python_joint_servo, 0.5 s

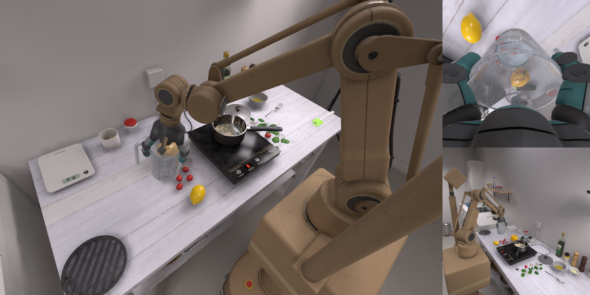R joints -31 28 127 4 82 11, 512 303 241, 9 13 -99, 94 32 13, 108, tips 0 -65 119, 56 32 119, -56 32 119. Torso joints 198. Camera 56 505 755, 49 -49 -72, -63 -77 9
arm.servo_j([-0.534, 0.481, 2.210, 0.073, 1.428, 0.194])
arm.gripper.move(0.108)
arm.move_thumb(0.000, -0.065, 0.119)
arm.move_index(0.056, 0.032, 0.119)
arm.move_middle(-0.056, 0.032, 0.119)
torso.move(0.198)

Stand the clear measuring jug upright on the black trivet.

arm.servo_j([-0.682, 0.576, 2.141, 0.017, 1.534, 0.351])
arm.gripper.move(0.093)
arm.move_thumb(0.000, -0.040, 0.117)
arm.move_index(0.024, 0.014, 0.113)
arm.move_middle(-0.024, 0.013, 0.113)
